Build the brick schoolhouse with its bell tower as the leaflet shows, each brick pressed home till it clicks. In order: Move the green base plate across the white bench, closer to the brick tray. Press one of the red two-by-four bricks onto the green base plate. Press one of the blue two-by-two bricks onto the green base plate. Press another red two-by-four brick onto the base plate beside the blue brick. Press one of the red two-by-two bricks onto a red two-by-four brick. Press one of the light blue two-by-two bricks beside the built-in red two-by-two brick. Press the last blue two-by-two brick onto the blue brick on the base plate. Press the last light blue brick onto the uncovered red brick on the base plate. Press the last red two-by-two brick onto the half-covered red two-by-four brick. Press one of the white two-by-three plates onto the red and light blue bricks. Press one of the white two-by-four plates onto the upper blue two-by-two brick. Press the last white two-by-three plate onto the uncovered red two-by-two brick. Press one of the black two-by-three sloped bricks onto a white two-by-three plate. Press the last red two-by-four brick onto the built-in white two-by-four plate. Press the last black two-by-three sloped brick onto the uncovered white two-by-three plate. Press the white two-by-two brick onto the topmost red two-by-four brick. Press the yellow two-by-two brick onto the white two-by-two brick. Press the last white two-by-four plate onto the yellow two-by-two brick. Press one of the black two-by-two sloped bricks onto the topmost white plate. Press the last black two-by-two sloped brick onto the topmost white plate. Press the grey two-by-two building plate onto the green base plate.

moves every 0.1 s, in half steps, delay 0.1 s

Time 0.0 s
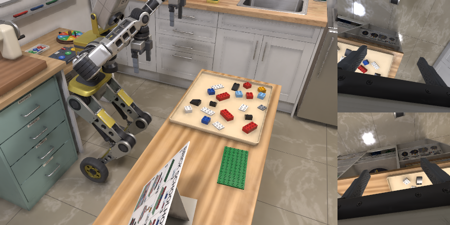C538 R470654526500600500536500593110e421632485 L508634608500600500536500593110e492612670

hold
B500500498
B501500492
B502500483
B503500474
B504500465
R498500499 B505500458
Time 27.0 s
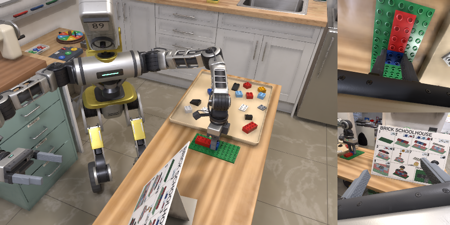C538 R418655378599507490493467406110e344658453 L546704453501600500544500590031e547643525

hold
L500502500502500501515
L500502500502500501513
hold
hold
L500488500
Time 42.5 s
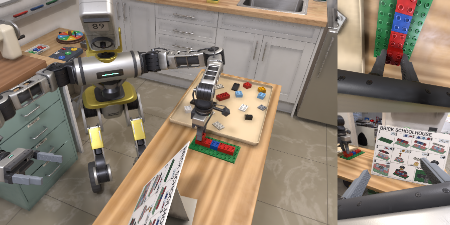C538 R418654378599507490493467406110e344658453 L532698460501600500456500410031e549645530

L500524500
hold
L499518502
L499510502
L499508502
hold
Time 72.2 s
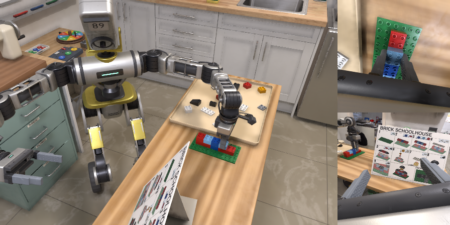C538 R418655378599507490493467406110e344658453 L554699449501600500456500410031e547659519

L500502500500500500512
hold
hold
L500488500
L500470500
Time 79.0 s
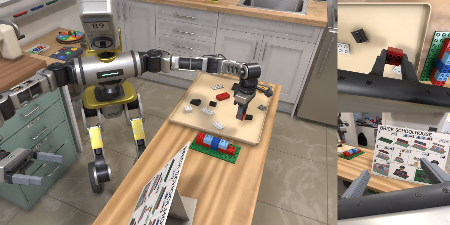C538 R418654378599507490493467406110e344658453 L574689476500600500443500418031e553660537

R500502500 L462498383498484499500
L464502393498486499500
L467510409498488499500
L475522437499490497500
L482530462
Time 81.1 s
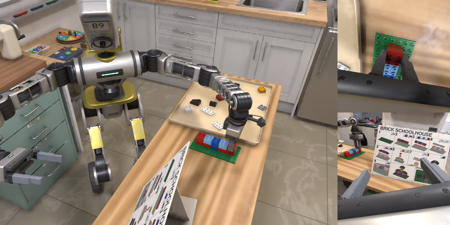C538 R418654378599507490493467406110e344658453 L561700445500600499456499410031e543660513

L500510500
L500502500
L500502500500500500500
hold
hold
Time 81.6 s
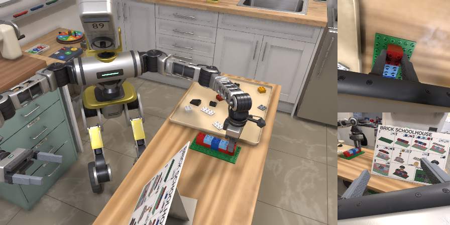C538 R418655378599507490493467406110e344658453 L561699445500600499456499410031e543660513

hold
L500500500500500500515
L499500502500500500513
hold
L502500501
L501498498
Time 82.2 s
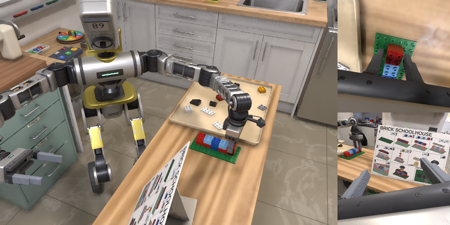C538 R418655378599507490493467406110e344658453 L561700445500600499456499410044e543660514

L501482498
L499464502
L499454508500502500500
L496454518500506500500
L494466539500514500500
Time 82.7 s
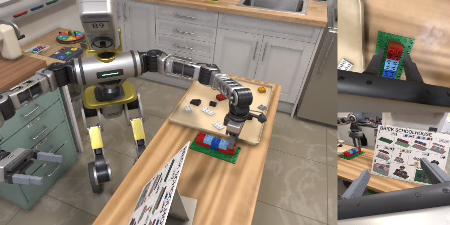C538 R418655378599507490493467406110e344658453 L561692446500600499455499411044e544657514

L491478561500522500500e536496564
L486494581502532501500e540502587
L482502597502538501500e539510600
L481510603502540501500e533514604
L481516603500540500500
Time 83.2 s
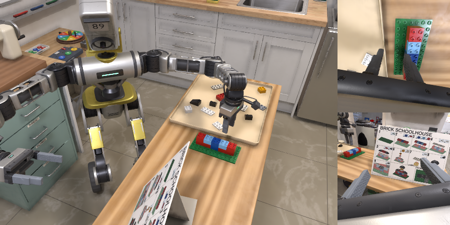C538 R418655378599507490493467406110e344658453 L557689466500600500433500426044e553658537

L484522591502534501500
L488524573502528501500
L490526548501520503500
L494526528501510503500
L498518510502504501500
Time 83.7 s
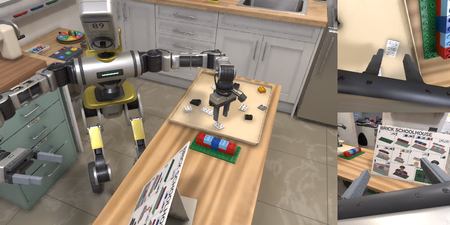C538 R418655378599507490493467406110e344658453 L554694486500600500416500445044e556661555

L499508502
hold
hold
L503516499
L503532497
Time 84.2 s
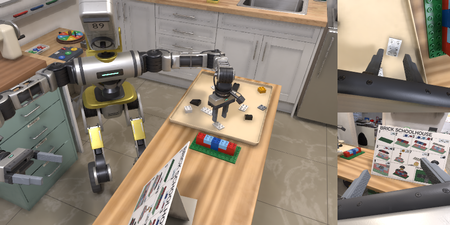C538 R418655378599507490493467406110e344658453 L554696486500600500416500446044e556661556

L503538499
L502534501
L500528500
L500518500
L500510500
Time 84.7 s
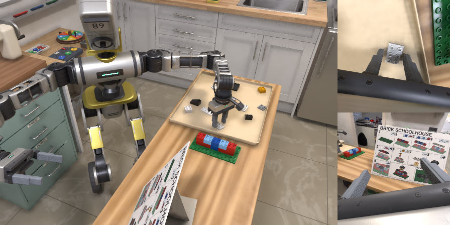C538 R418655378599507490493467406110e344658453 L554705486500600500416500446044e556663557

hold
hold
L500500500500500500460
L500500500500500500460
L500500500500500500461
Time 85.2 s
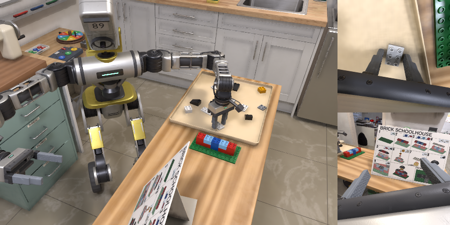C538 R418655378599507490493467406110e344658453 L555706486500600500416500446031e556663557

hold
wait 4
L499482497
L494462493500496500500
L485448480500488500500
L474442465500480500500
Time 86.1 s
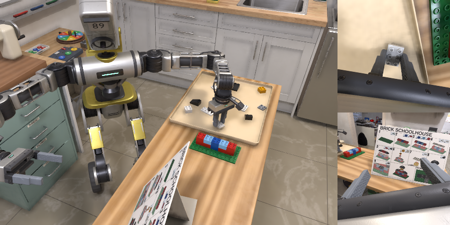C538 R418655378599507490493467406110e344658453 L554701485500600500417500444031e556662554

L460442446500470500500
L451448433500462500500e489478419
L445464426500458500500e484474417
L445482426500458500500e480474421
L453504434500462500500e481484439
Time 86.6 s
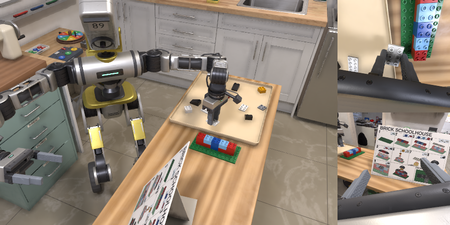C538 R418655378599507490493467406110e344658453 L542688469500600500439500421031e552656533

L462520446498470499500
L475528467498482499500
L487528484500490500500
L498518495
L500508500
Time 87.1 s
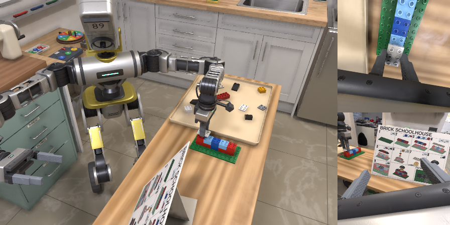C538 R418655378599507490493467406110e344658453 L534693458500600501456501410031e550657526

hold
hold
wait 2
L501502498
L501504498497500501500
L500506500
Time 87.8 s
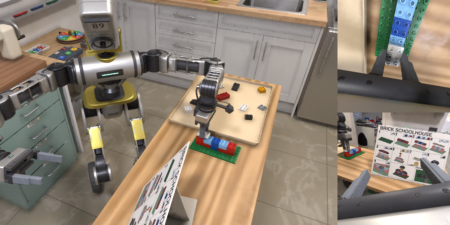C538 R418655378599507490493467406110e344658453 L534694458500600500456500410031e550657527

L499508502
L498516499
L500522500
L500524500
hold
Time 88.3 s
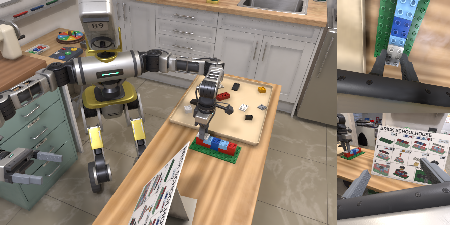C538 R418654378599507490493467406110e344658453 L534696458500600498456499410031e550658527

L500510500
L500502500
hold
L500500500
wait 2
L500500500502500501514
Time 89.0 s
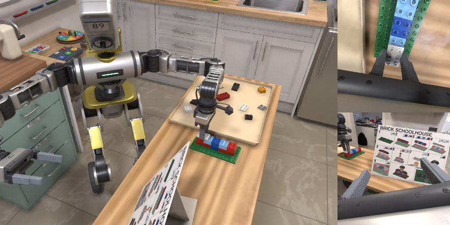C538 R418655378599507490493467406110e344658453 L534696458500600499456499410031e550658527

L500500500502500501513
hold
hold
L500492500
L500476500
L502470510500502500500
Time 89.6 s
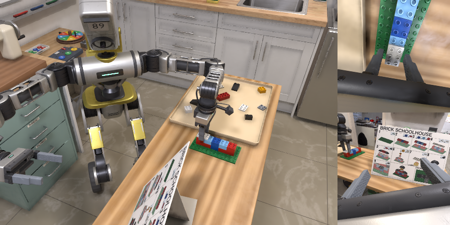C538 R418655378599507490493467406110e344658453 L534695458499600500456500410044e550657527

L505474528500504500500
L512482553498508499500
L516490579500512500500
L520498600500516500500
L523502613500518500500
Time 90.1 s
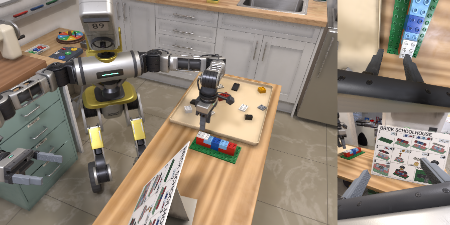C538 R418655378599507490493467406110e344658453 L537689472500600499450499414044e554657542

L525504622502520501500
L524508624503520499500
L522512614503518499500
L520516600502516501500
L517522577502512501500
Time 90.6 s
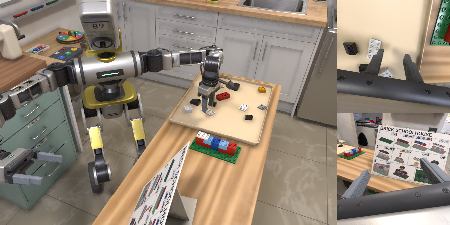C538 R418655378599507490493467406110e344658453 L543692503500600499435500424044e553660573

L511526550502508501500
L505522524
L500510509500502500500
hold
hold
